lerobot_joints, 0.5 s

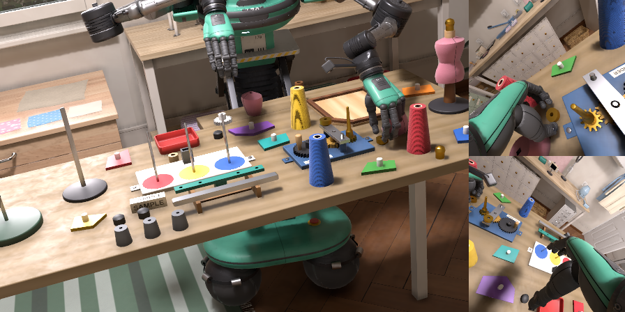R joints 89 51 -70 129 57 -92 72, 452 -95 205, 1 -1 -100, 100 0 1, 96, tips 15 -12 123, 21 106 124, 4 106 125, -13 107 122, -28 104 102. L joints 63 38 -58 84 32 -73 55, 636 235 30, 0 0 -100, -96 -26 0, 35, tips 15 -21 125, 24 -72 126, 6 -72 126, -10 -41 65, -22 -40 58. Torso joints 224. Camera 2001 -187 671, -91 4 -42, 11 98 -14
{"right_j1.pos": 88.6, "right_j2.pos": 51.5, "right_j3.pos": -70.2, "right_j4.pos": 129.1, "right_j5.pos": 56.8, "right_j6.pos": -92.5, "right_j7.pos": 72.2, "right_grip.pos": 100, "right_thumb_x.pos": 14.9, "right_thumb_y.pos": -12.0, "right_thumb_z.pos": 123.1, "right_index_x.pos": 21.1, "right_index_y.pos": 105.6, "right_index_z.pos": 124.2, "right_middle_x.pos": 3.9, "right_middle_y.pos": 106.3, "right_middle_z.pos": 125.3, "right_ring_x.pos": -12.5, "right_ring_y.pos": 106.7, "right_ring_z.pos": 121.6, "right_little_x.pos": -28.1, "right_little_y.pos": 104.3, "right_little_z.pos": 102.2, "left_j1.pos": 62.8, "left_j2.pos": 37.8, "left_j3.pos": -57.7, "left_j4.pos": 83.6, "left_j5.pos": 31.6, "left_j6.pos": -72.7, "left_j7.pos": 55.1, "left_grip.pos": 37, "left_thumb_x.pos": 14.9, "left_thumb_y.pos": -21.4, "left_thumb_z.pos": 124.5, "left_index_x.pos": 24.1, "left_index_y.pos": -71.8, "left_index_z.pos": 125.7, "left_middle_x.pos": 6.1, "left_middle_y.pos": -71.8, "left_middle_z.pos": 125.6, "left_ring_x.pos": -9.7, "left_ring_y.pos": -40.6, "left_ring_z.pos": 65.1, "left_little_x.pos": -21.9, "left_little_y.pos": -39.7, "left_little_z.pos": 57.9, "t1.pos": 223.9}

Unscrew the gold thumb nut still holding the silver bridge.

{"right_j1.pos": 88.6, "right_j2.pos": 51.4, "right_j3.pos": -70.3, "right_j4.pos": 129.1, "right_j5.pos": 56.8, "right_j6.pos": -92.5, "right_j7.pos": 72.3, "right_grip.pos": 100, "right_thumb_x.pos": 14.9, "right_thumb_y.pos": -12.0, "right_thumb_z.pos": 123.1, "right_index_x.pos": 21.1, "right_index_y.pos": 105.6, "right_index_z.pos": 124.2, "right_middle_x.pos": 3.9, "right_middle_y.pos": 106.3, "right_middle_z.pos": 125.3, "right_ring_x.pos": -12.5, "right_ring_y.pos": 106.7, "right_ring_z.pos": 121.6, "right_little_x.pos": -28.1, "right_little_y.pos": 104.3, "right_little_z.pos": 102.2, "left_j1.pos": 68.7, "left_j2.pos": 40.1, "left_j3.pos": -53.4, "left_j4.pos": 89.0, "left_j5.pos": 40.4, "left_j6.pos": -78.8, "left_j7.pos": 44.1, "left_grip.pos": 37, "left_thumb_x.pos": 15.1, "left_thumb_y.pos": -20.8, "left_thumb_z.pos": 124.5, "left_index_x.pos": 24.0, "left_index_y.pos": -71.9, "left_index_z.pos": 125.7, "left_middle_x.pos": 6.0, "left_middle_y.pos": -71.9, "left_middle_z.pos": 125.6, "left_ring_x.pos": -9.7, "left_ring_y.pos": -40.6, "left_ring_z.pos": 65.4, "left_little_x.pos": -21.2, "left_little_y.pos": -38.7, "left_little_z.pos": 59.7, "t1.pos": 223.9}
